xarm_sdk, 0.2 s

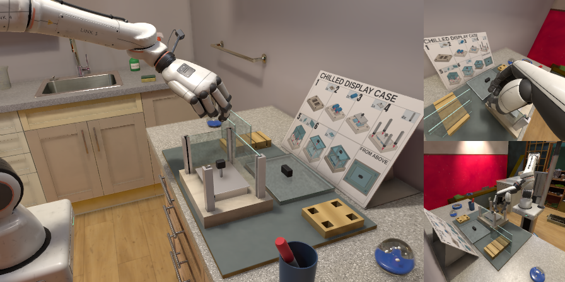R 645 91 1110, 43 14 -89, 42 -91 6, 14, tips 21 49 176, 34 84 178, 10 84 178, -14 58 93, -31 56 83. Base. Camera 333 -742 1430, 29 86 -42, 94 -35 -6
arm.set_servo_cartesian([645.5, 91.3, 1110.1, 176.4, -26.6, 26.4])
arm.set_gripper_position(87)
arm.move_thumb(21.5, 48.7, 176.5)
arm.move_index(33.9, 83.9, 177.6)
arm.move_middle(9.5, 83.9, 178.4)
arm.move_ring(-13.9, 57.7, 92.9)
arm.move_little(-30.6, 56.4, 83.0)
base.move(0.0, 0.0, 0.0)

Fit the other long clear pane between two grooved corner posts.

arm.set_servo_cartesian([662.6, 104.7, 1106.5, 177.1, -26.8, 35.2])
arm.set_gripper_position(85)
arm.move_thumb(21.5, 48.2, 176.5)
arm.move_index(33.8, 83.3, 177.7)
arm.move_middle(9.5, 84.0, 178.4)
arm.move_ring(-13.9, 57.3, 93.4)
arm.move_little(-30.0, 56.3, 84.1)
base.move(-0.1, 0.0, 0.0)
